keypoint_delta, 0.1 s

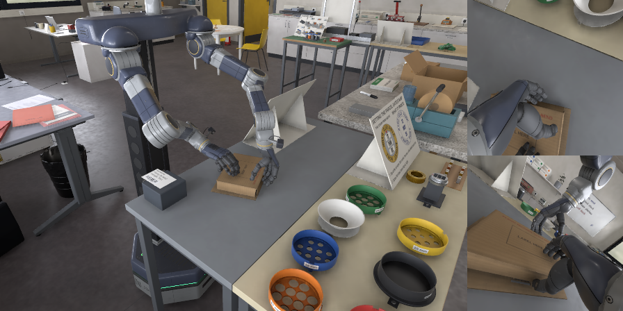R -13 691 1055, 37 90 -25, 75 -44 -50, 61, tips 16 10 125, 21 86 125, 4 86 125, -12 86 122, -28 88 110. L 106 672 972, -47 84 -26, -76 -54 -36, 62, tips 15 -9 124, 21 -85 125, 4 -86 125, -12 -85 122, -32 -94 106. Base. Camera 730, 0 50 86, 100 -1 0

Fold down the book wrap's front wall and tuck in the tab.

R501501498510493495487507509t503512499m500499501r500500500l500500500 L496502500495495496500502501t500500500i500501500m500500500r498507499l499507502 B500500500
